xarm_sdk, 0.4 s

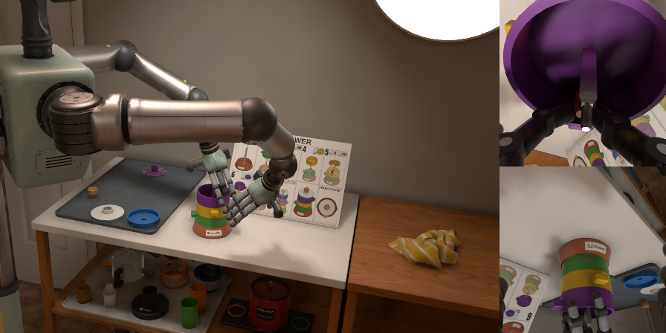R 604 -85 168, -4 54 -84, -100 -7 0, 126, tips 0 -75 145, 23 74 147, 0 74 147, -23 74 147. L 627 109 148, 31 -15 -94, 38 93 -3, 10, tips 0 14 145, 23 -77 145, 0 -13 146, -23 -78 145. Base. Camera -217 -1292 937, 51 76 -39, 84 -53 6
right.set_servo_cartesian([604.4, -84.6, 167.8, -179.8, 32.9, -85.9])
right.set_gripper_position(850)
right.move_thumb(0.0, -75.3, 145.1)
right.move_index(23.0, 73.7, 146.7)
right.move_middle(0.0, 73.7, 146.7)
right.move_ring(-23.0, 73.7, 146.7)
left.set_servo_cartesian([626.8, 108.7, 148.4, -178.4, 20.0, 158.3])
left.set_gripper_position(67)
left.move_thumb(0.0, 14.3, 144.7)
left.move_index(23.0, -77.5, 145.1)
left.move_middle(0.0, -13.2, 146.0)
left.move_ring(-23.0, -77.5, 145.0)
base.move(0.0, 0.0, 0.0)

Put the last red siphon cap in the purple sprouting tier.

right.move_index(23.0, 73.6, 146.8)
right.move_middle(0.0, 73.6, 146.8)
right.move_ring(-23.0, 73.6, 146.8)
left.set_servo_cartesian([626.9, 108.7, 148.6, -178.3, 20.0, 158.3])
left.set_gripper_position(80)
left.move_thumb(0.0, 15.4, 144.8)
left.move_index(23.0, -77.2, 145.2)
left.move_middle(0.0, -14.3, 146.1)
left.move_ring(-23.0, -77.6, 144.9)
base.move(0.2, -0.1, 0.0)
